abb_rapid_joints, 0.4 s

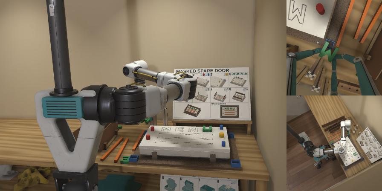R joints 89 27 -79 90 85 -98 -17, 655 -88 97, 1 0 -100, 19 98 0, 26, tips 0 -51 199, 4 2 200, -3 1 199. Torso joints 315. Base. Camera -780 -455 609, 94 23 -25, 22 -97 -6
MoveAbsJ [89.1,27.1,-79.4,89.7,85.1,-98.4,-17.3], vmax, fine, tool0;
g_MoveTo 26.4;
Set_thumb [0.0,-50.7,199.0];
Set_index [4.3,1.6,199.5];
Set_middle [-3.4,1.2,199.5];
Set_torso [314.8];
Set_base [0.0,0.0,0.0];

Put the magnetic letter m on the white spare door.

MoveAbsJ [89.1,43.1,-76.9,106.5,89.3,-101.0,-24.4], vmax, fine, tool0;
g_MoveTo 35.6;
Set_thumb [0.0,-36.4,198.0];
Set_index [-15.6,-8.5,190.5];
Set_middle [16.3,-9.1,190.4];
Set_base [0.0,0.2,0.0];
